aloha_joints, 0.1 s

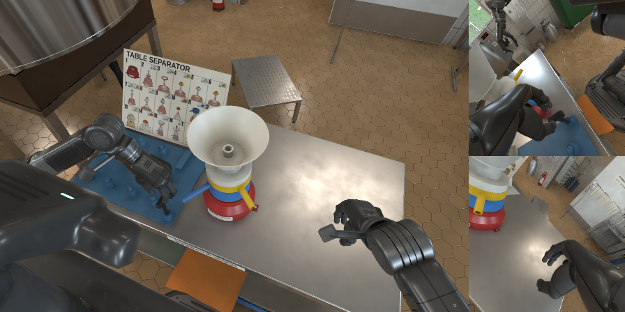R joints 113 89 -104 130 76 -60 29, 396 -329 194, 1 0 -100, 96 26 1, 35, tips 15 22 124, 24 72 125, 7 72 125, -10 40 66, -21 39 60. L joints 44 50 -34 128 91 -85 -28, 329 144 146, 0 0 -100, -1 100 0, 27, tips 15 -26 124, 23 -68 125, 6 -68 126, -10 -40 66, -21 -39 59. Torso joints 255. Base. Camera 62 -188 810, 56 23 -79, 39 -92 1
[0.761, 0.879, -0.585, 2.233, 1.586, -1.486, -0.485, 0.29, 0.015, -0.026, 0.124, 0.023, -0.068, 0.125, 0.006, -0.068, 0.126, -0.010, -0.040, 0.066, -0.021, -0.039, 0.059, 1.979, 1.555, -1.816, 2.261, 1.327, -1.055, 0.511, 0.37, 0.015, 0.022, 0.124, 0.024, 0.072, 0.125, 0.007, 0.072, 0.125, -0.010, 0.040, 0.066, -0.021, 0.039, 0.060, 0.255, 0.000, 0.000, 0.000]

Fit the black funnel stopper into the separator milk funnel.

[0.712, 0.876, -0.608, 2.222, 1.540, -1.452, -0.517, 0.28, 0.015, -0.026, 0.124, 0.023, -0.068, 0.125, 0.006, -0.068, 0.126, -0.010, -0.040, 0.066, -0.021, -0.039, 0.060, 1.979, 1.556, -1.816, 2.262, 1.327, -1.055, 0.511, 0.36, 0.015, 0.021, 0.124, 0.024, 0.071, 0.125, 0.007, 0.072, 0.125, -0.010, 0.040, 0.066, -0.021, 0.039, 0.059, 0.255, 0.000, 0.000, 0.000]
